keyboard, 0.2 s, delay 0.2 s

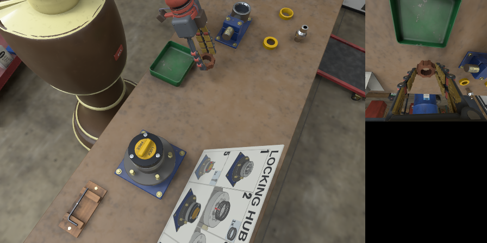R 78 627 504, 39 91 -13, 33 0 94, 55. Camera 726, 1 91 40, 100 -1 0

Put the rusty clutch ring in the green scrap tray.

> a29 f3 w13 q1 x9
